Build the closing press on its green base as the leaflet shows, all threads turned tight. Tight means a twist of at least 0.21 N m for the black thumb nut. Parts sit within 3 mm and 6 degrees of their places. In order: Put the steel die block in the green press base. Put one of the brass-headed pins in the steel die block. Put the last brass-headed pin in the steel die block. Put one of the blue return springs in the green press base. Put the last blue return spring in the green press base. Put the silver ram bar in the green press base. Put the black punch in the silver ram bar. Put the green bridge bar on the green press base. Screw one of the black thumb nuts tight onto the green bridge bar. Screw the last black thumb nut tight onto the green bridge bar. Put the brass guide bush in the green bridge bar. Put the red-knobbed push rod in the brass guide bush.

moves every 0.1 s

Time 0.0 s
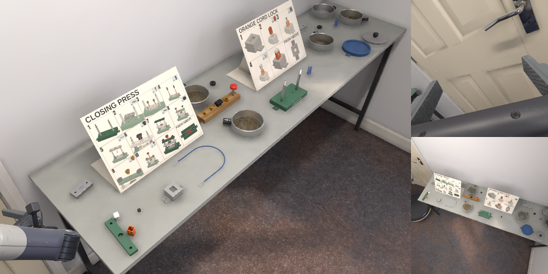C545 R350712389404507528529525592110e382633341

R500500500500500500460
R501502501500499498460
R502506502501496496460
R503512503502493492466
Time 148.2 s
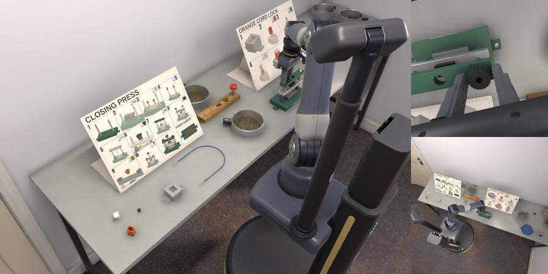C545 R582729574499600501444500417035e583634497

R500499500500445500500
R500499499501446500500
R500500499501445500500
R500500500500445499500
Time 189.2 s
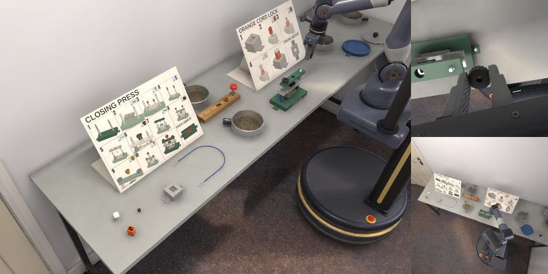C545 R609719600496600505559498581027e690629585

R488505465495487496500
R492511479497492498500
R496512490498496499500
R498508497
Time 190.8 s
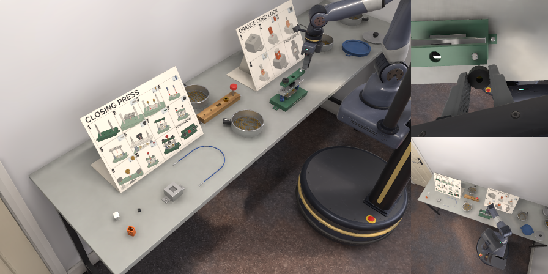C545 R606724592499600501550500587027e683629585

R495503503
R490506505
R490507505500500501500
R494505503
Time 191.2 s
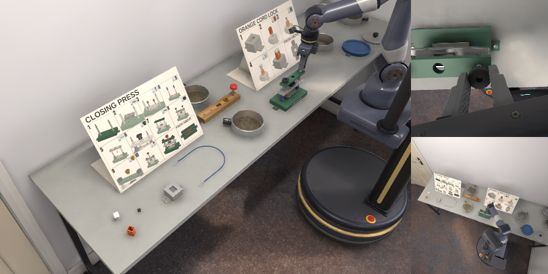C545 R602727594498600501550500587027e679630586

R498504501
R500504501
R501505501
R501505500
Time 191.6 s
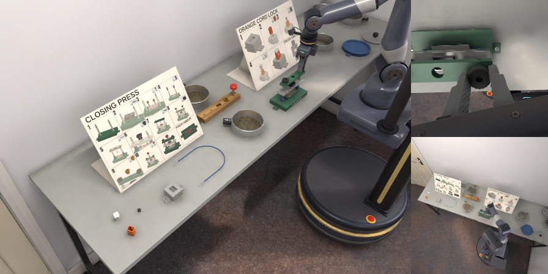C545 R602729594498600501550500587027e678630586

R501503500
hold
hold
R501501500500522500500
R501501500500545501500
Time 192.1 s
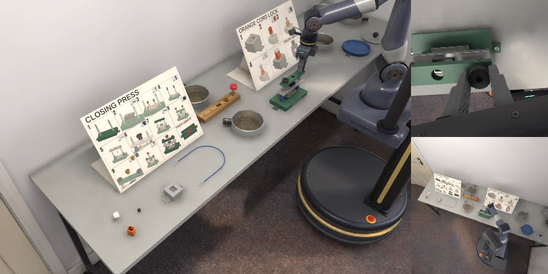C545 R602729594498600501560500580027e677630586

R501501500499553501500
R501501500499553501500
R501501500499554501500
R501501500499554501500
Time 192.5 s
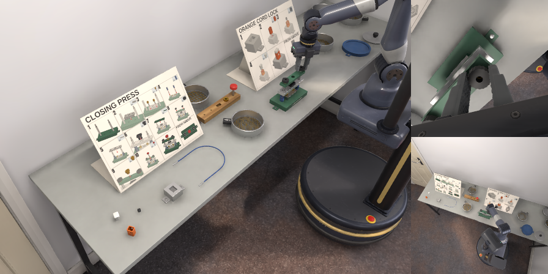C545 R602729594499600501599501513027e677630586

R501501500499554502500
R501501500499554502500
R501501500499554501500
R501501500499554501500
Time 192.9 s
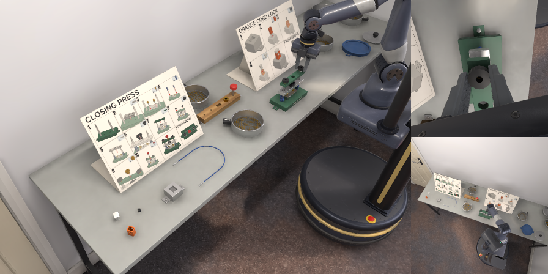C545 R602729594499600501577502437027e677630586

R501501499499554501500
R501501499499554501500
R501501499499553501500
R501501499499554501500
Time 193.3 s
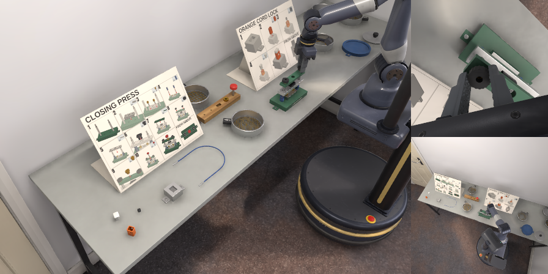C545 R602729594499600501509501400027e677630586

R501501499499554501500
R501501499499554501500
R501501499499554501500
R501501499499554502500
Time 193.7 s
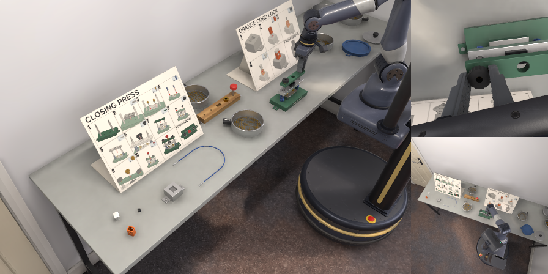C545 R602729594499600502434501425027e677631586

R501501499499554502500
R501501499498554502500
R501501499498554502500
R501501499499554501500
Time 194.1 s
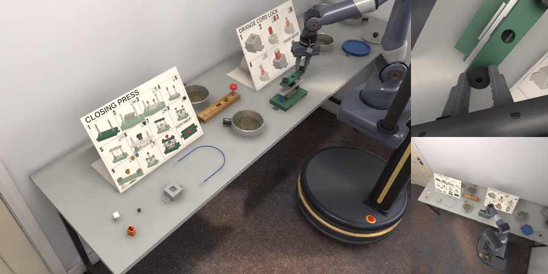C545 R602729594499600501400499496027e677630586

R501501499499554501500
R500501499499554502500
R500501499499554502500
R500501499499555502500
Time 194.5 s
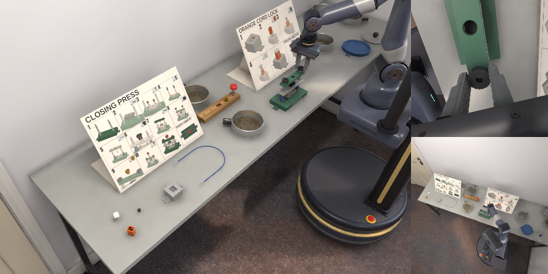C545 R602729594499600501428499569027e677631586

R500501499499554502500
R500501499500550501500
R500501499500531501500
hold
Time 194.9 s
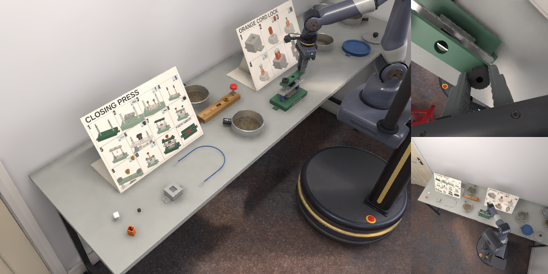C545 R602729594499600501486499599027e677630586

hold
R500501499500501500500
hold
hold
